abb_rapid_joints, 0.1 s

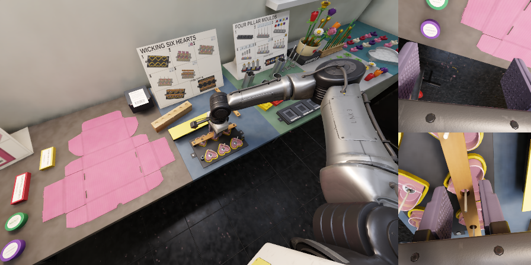R joints 95 60 -116 114 83 -69 -26, 453 -318 837, 0 0 -100, 98 -18 0, 32. L joints 101 48 -93 69 95 -97 21, 620 408 1043, 0 0 -100, 0 -100 0, 94. Torso joints 264. Camera 215 -42 1399, 42 -32 -85, -61 -79 0
T_ROB_R: MoveAbsJ [95.2,60.4,-115.9,113.9,83.4,-69.4,-25.7], vmax, fine, tool0;
T_ROB_R: g_MoveTo 32.3;
T_ROB_L: MoveAbsJ [100.7,48.3,-92.9,69.1,94.9,-97.4,21.0], vmax, fine, tool0;
T_ROB_L: g_MoveTo 94.0;
Set_torso [264.5];

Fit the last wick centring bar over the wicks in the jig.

T_ROB_R: MoveAbsJ [98.0,61.5,-115.0,114.9,85.8,-72.0,-26.2], vmax, fine, tool0;
T_ROB_L: MoveAbsJ [100.8,48.4,-93.0,69.2,94.9,-97.3,21.0], vmax, fine, tool0;
